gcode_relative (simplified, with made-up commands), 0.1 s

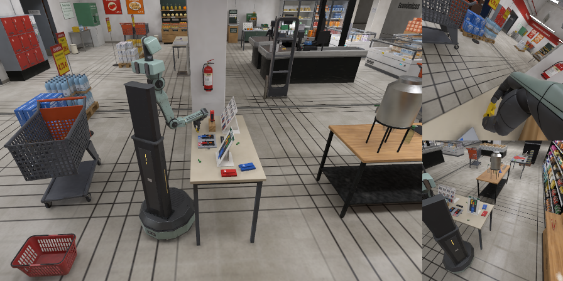R 514 -110 928, 0 0 -100, 54 84 0, 22, tips 20 28 149, 20 85 150, 8 54 76, -14 52 67. Base. Camera -1421 -1208 2133, 77 37 -52, 43 -90 0

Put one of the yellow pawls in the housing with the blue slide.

G91 G1 X0.1 Y-4.8 Z-0.1 A0.3 B0.2 C-4.0 S7.4
